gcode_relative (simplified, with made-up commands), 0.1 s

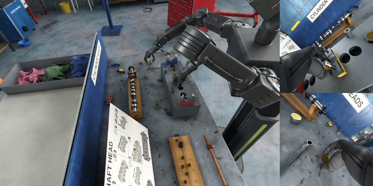R 594 -361 24, 0 0 -100, 95 31 0, 32, tips 13 17 105, 20 61 106, 6 61 105, -9 34 55, -18 33 50. L 355 -25 136, 0 0 -100, -93 -38 0, 23, tips 13 -20 104, 20 -56 105, 5 -56 105, -9 -36 47, -18 -35 43. Base. Camera 380 662 773, 21 -65 -73, -97 -22 -9

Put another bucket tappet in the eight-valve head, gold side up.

T1 G91 G1 X0.0 Y0.0 Z0.0 A0.0 B0.0 C0.0 S11.7
T1 M100 (index) 0.0 -1.6 0.0
T1 M100 (middle) 0.0 -1.3 0.0
T2 G91 G1 X0.0 Y0.0 Z0.0 A0.0 B0.0 C0.0 S8.8
